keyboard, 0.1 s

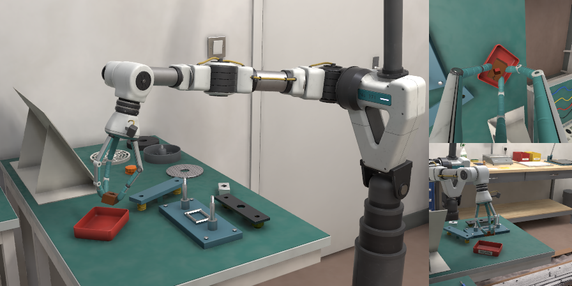R -267 509 1224, -24 95 -22, -97 -21 14, 30, tips 0 -29 202, 15 10 200, -14 10 201. Camera 607, 0 30 95, 100 1 0

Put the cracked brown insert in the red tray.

> a2 f6 x15
